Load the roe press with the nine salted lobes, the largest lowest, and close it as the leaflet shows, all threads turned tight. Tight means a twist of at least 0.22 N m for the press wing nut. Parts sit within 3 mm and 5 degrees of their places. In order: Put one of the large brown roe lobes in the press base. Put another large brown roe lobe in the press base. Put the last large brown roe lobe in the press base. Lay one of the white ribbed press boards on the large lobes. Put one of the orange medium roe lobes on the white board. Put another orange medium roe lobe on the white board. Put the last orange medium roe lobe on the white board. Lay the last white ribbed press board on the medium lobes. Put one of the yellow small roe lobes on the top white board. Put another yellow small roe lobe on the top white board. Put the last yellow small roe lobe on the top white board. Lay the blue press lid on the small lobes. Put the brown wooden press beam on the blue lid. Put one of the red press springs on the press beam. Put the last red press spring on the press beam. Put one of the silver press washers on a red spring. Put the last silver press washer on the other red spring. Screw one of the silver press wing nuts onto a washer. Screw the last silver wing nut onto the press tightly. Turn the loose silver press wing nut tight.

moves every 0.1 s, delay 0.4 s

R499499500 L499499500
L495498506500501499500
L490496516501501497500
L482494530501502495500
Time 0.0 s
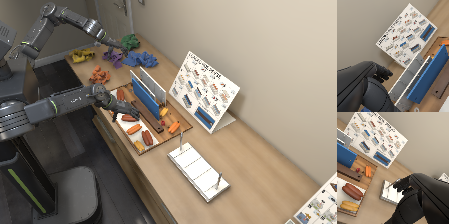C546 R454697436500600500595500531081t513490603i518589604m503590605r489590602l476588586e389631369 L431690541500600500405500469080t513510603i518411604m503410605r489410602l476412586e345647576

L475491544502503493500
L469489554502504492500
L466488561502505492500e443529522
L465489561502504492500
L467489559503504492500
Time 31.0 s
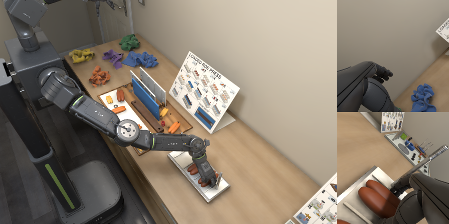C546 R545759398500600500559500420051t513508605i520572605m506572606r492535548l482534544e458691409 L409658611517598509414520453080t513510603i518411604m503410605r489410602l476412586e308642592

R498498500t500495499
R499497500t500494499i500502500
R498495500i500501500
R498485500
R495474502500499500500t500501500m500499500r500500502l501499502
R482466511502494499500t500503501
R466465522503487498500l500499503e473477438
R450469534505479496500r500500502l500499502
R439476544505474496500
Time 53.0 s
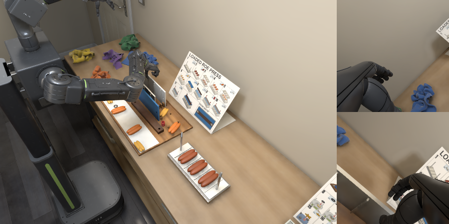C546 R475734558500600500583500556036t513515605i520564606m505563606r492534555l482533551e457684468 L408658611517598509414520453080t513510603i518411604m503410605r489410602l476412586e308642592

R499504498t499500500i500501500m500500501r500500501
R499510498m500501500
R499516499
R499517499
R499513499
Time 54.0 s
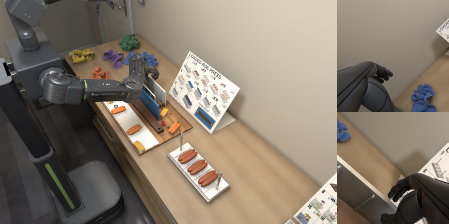C546 R474740558500600500583500556030t512518604i520561605m505561605r492534556l482533550e456687468 L408658611517598509414520453080t513510603i518411604m503410605r489410602l476412586e308642592

Rt500503500i500497500m500496500
Rt500504500i500496500m500495500
Rt500504500i500496500m500495500
Rt500504500i500496500m500495500
Rt500503500i500496500m500495500
Rt500503500i500496500m500495500
Rt500503500i500496500m500495500
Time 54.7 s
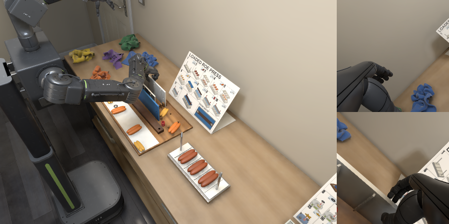C546 R475740558500600500583500556025t512520604i520558605m505557605r492534556l482533550e456687468 L408658611517598509414520453080t513510603i518411604m503410605r489410602l476412586e308642592

Rt500504500i500496500m500495500
Rt500504500i500495500m500495500
Rt500504500i500495500m500495500
Rt500504500i500495500m500500499
Rt500499500i500495500m500501499
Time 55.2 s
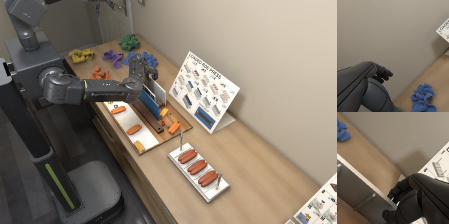C546 R475740558500600500583500556013t512525604i520552605m505550605r492534556l482533550e456687468 L408658611517598509414520453080t513510603i518411604m503410605r489410602l476412586e308642592

Rt500503499i500497500m500497499
Rt502519493i498491496m499489496r500500498l501500499
Rt505533483i496485492m498483491l501500498
Rt506539476i495481489m498481488r500500497
Ri495482490l500500498
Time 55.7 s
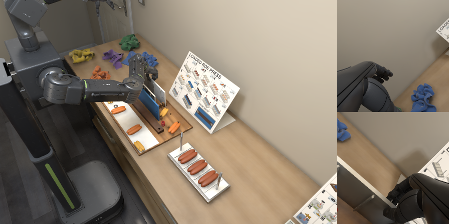C546 R475740558500600500583500556006t512528605i520546606m505547605r492534556l482533550e456687468 L408658611517598509414520453080t513510603i518411604m503410605r489410602l476412586e308642592

R499497499m497481488r500500498l500500498
R499495499r500500498
R499489498i496481489m498480487r500500498l500500498
R499483498
R499477498r500500498l500501498
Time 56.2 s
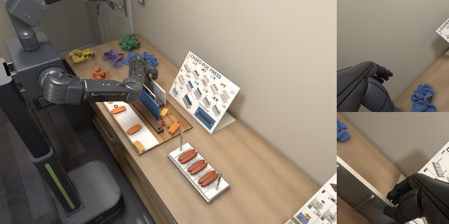C546 R475740558500600500583500556002t513530604i520545605m506545605r492534553l482533547e456687468 L408658611517598509414520453080t513510603i518411604m503410605r489410602l476412586e308642592

R500474499e505487501
R500472499i495481490r500501498e507481502
R501474500e507478504
R506477503e504481506
R512481506r500501499l500501499e501484509
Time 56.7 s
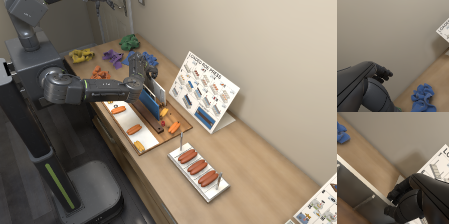C546 R474737558500600500583500556002t512530604i520545605m505545605r492534550l482533545e457686468 L408658611517598509414520453080t513510603i518411604m503410605r489410602l476412586e308642592

R517485510e497488513
R521487513e494489516
R522487514e492490518
R521487512t506537477r499501499e492490517
R514490507e494494512
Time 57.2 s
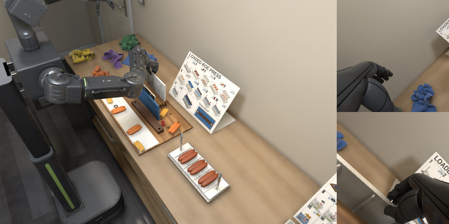C546 R476728559500600500583500556002t512531604i520545605m505545605r492535548l482534544e459679469 L408658611518598509414520453080t513510603i518411604m503410605r489410602l476412586e308642592

Re497496507
hold
hold
hold
hold
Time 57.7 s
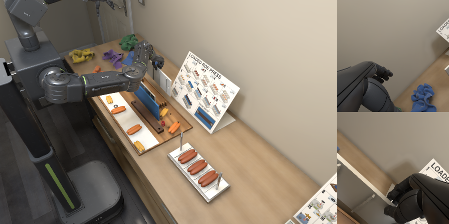C546 R484723564500600499583501556002t513531604i520545605m505545605r491536547l482535543e457675475 L408658611517598509414520453080t513510603i518411604m503410605r489410602l476412586e308642592

B494500500
B481501500
Ri495480489m498479486 B467501499
B462501499
B469501499
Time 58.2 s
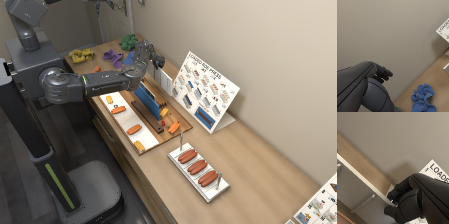C546 R485723565500600500583500556002t513531604i520545605m505545605r491536547l482535543e457674475 L408658611517598509414520453080t513510603i518411604m503410605r489410602l476412586e308642592

B484501500
hold
hold
hold
hold
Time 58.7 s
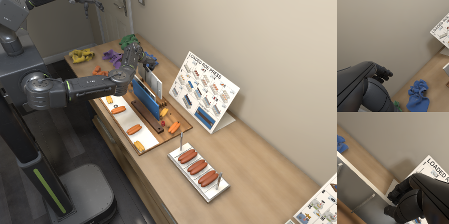C546 R470721555501600500583499555002t513531604i519545605m505544605r491536547l482535543e445674467 L393656601519598510414521454080t513510603i518411604m503410605r489410602l476412586e296643585

hold
hold
hold
hold
hold
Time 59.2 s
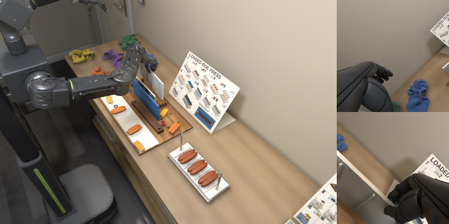C546 R473723557500600500583500555002t513531604i519545605m505544605r491536547l482535543e444674467 L397658604517598509414519454080t513510603i518411604m503410605r489410602l476412586e296642585

hold
hold
hold
R507489497504504502500
R517482496508508504500
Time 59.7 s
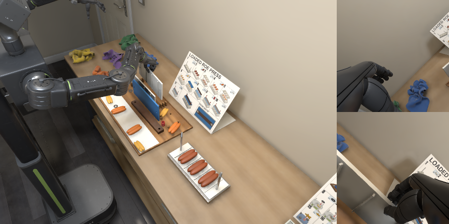C546 R473723557500600500583500555002t513531604i519545605m505544605r491536547l482535543e444674467 L397658604517598509414519454080t513510603i518411604m503410605r489410602l476412586e296642585

R529473488514515506500 L501500499
R535470478520520508500
R537470468525524509500
R537472461527525510500t505537478
R534476457528525511500e517511448
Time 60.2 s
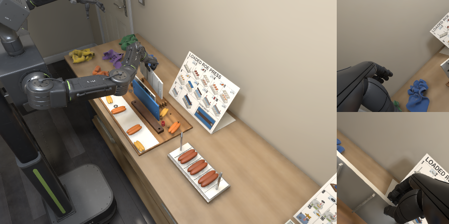C546 R475720556498600504586500551002t513531604i519545605m505544605r491536547l482535543e445674467 L396658603518598509414520454080t513510603i518411604m503410605r489410602l476412586e296642584

R531480456529525511500e513513447
R528483456529524512500e508515447
R526485457529524512500e504516450
R524487456530523512500
R522489456530523513500
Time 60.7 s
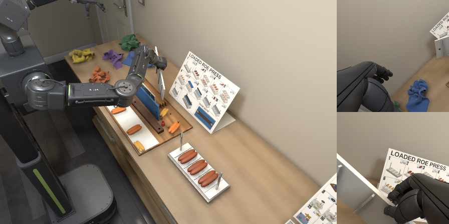C546 R489709545492592539598499521002t513531604i519545605m505544605r491536547l482535543e452676450 L396658603518598509414520454080t513510603i518411604m503410605r489410602l476412586e296642584

R521490456530522513500
R520491455530521513500
R519492455531521513500
R517493455531521514500e487517460
R516493454531521515500e486515462
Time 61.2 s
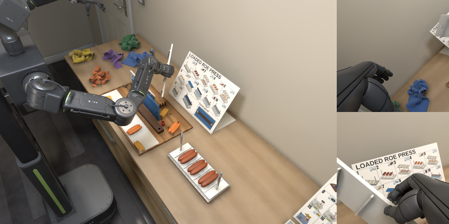C546 R500703530497567574599514491002t513530604i519545605m505544605r491536547l482535543e454682430 L396658603518598509414520454080t513510603i518411604m503410605r489410602l476412586e296643584

R516494453531520515500
R515494452531520515500
R515495451531520515500
R514495449531519516500e475524474
R514495447531519516500e470532482
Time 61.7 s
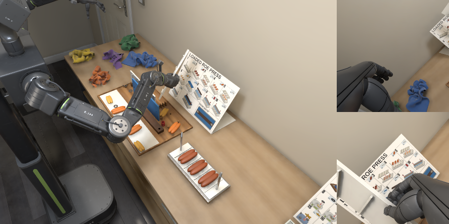C546 R508699513513532594588540474002t513530604i519545605m505544605r491536547l482535543e449690413 L396658603518598509414520454080t513510603i518411604m503410605r489410602l476412586e296642584

R514496443531519517500e465539490
R514497439530520517500e461543498
R514498433530520518500e459545506
R514499428529520519500e459545516
R513501423527519519500e463539520
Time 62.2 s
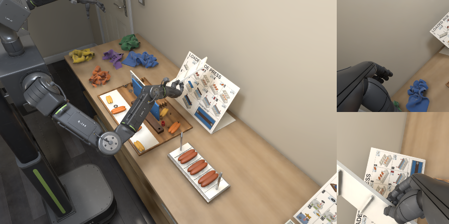C546 R515696493535498594569569476002t513530604i519545605m505544605r491536547l482535543e441698400 L396658603517598509414520454080t513510603i518411604m503410605r489410602l476412586e296642584

R511503420525518519500e470530518
R509505419522517519500e478518506
R507507419519515519500
R505509419513511516500i496482490m498480486
R503512419508506514500
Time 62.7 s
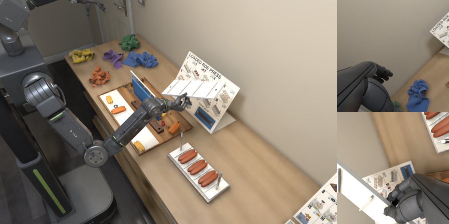C546 R522695465561476576544590493002t512530604i519544605m505544605r491536547l482535543e426714401 L396658603517598509414520454080t513510603i518411604m503410605r489410602l476412586e296642585

R501517419503503511500
R499522422501501511500
R497532429500501509500
R496540440500501508500
R496543459500500506500
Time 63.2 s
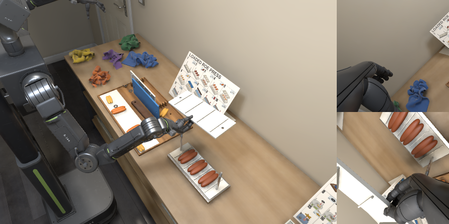C546 R525699432578479559521598506002t512529604i520544605m505544605r491536547l482535543e419717397 L396658603517598509414520454080t513510603i518411604m503410605r489410602l476412586e296642585

R497539477
R498527491
hold
hold
hold
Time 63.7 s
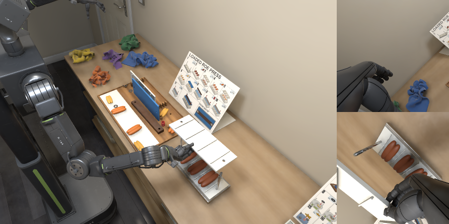C546 R524713408580488558510599506002t512529604i520543605m505544605r491536547l482535543e415714388 L396658603517598509414520454080t513510603i518411604m503410605r489410602l476412586e296642585

hold
hold
hold
hold
R498498501
Rt506539476i495484491
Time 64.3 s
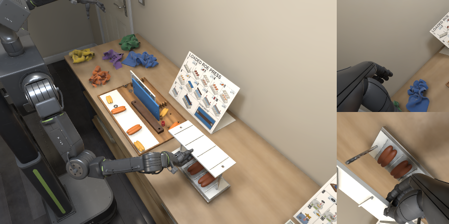C546 R524719406580489559509599506002t512529604i520543605m505544605r491536547l482535543e414715389 L396658603517598509414520454080t513510603i518411604m503410605r489410602l476412586e296642585

hold
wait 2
R499504500502501498500
R500509500503502498500
R500514500504503497500
R501515500
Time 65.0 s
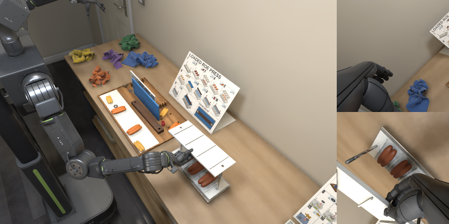C546 R524719407580489559509599506002t512529604i521543604m505544605r491536547l482535543e413715389 L396658603517598509414520454080t513510603i518411604m503410605r489410602l476412586e296642585

R500514500503502498500
R500512500
R499507500
hold
hold
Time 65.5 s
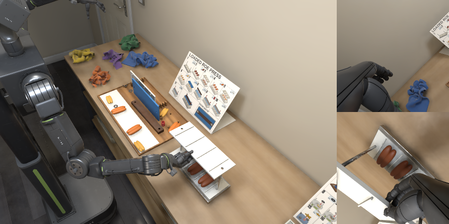C546 R525722407581486556511599509002t512529604i521543604m505544605r491536547l482535543e412717391 L396658603517598509414520454080t513510603i518411604m503410605r489410602l476412586e296642585

hold
hold
R499500500
R499501500500499499500t507539475
R499503500
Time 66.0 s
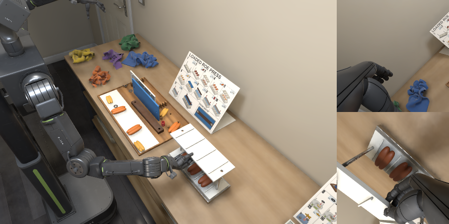C546 R525726407582485555512599510002t512529604i521543604m505544605r491536547l482535543e412718393 L396658603517598509414520454080t513510603i518411604m503410605r489410602l476412586e296642585

R499505499
R498506499
R498507499
hold
R499502500
hold
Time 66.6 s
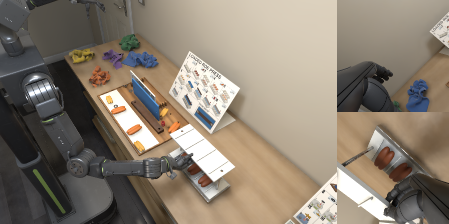C546 R525727407581484556512599510002t512529604i521543604m505544605r491536547l482535543e412718393 L396658603517598509414520454080t513510603i518411604m503410605r489410602l476412586e296642585

hold
hold
R499504500501500500500
R499510500
R499517500t508539476i495483491
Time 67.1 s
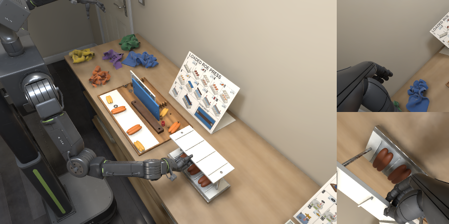C546 R525729407581484556512599510002t512529604i521543604m505544605r491536547l482535543e412719393 L396658603517598509414520454080t513510603i518411604m503410605r489410602l476412586e296642585

R499520500
R499522500
R498522500
R498523500
R498522500
R499522500
